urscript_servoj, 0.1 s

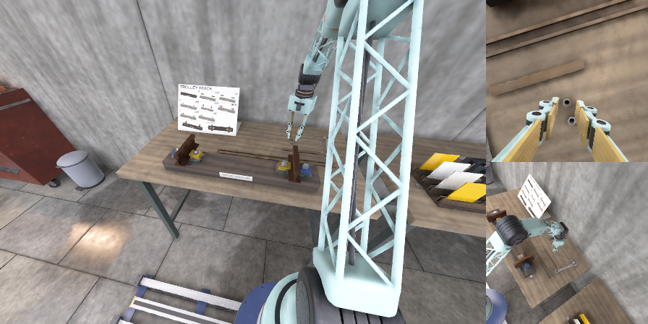R joints 29 38 92 0 49 27, 751 -396 62, 0 0 -100, 83 56 0, 35. Torso joints 10. Base. Head -20 42. Camera 59 182 597, 70 -25 -66, -34 -94 0
servoj([0.5029, 0.6650, 1.6144, 0.0038, 0.8622, 0.4659])
rq_move(204)
set_torso([0.010])
set_base([0.000, 0.000, 0.0000])
set_head([-0.3440, 0.7272])

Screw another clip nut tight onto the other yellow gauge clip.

servoj([0.5029, 0.6667, 1.6172, 0.0038, 0.8560, 0.4667])
set_base([0.000, 0.000, -0.0001])
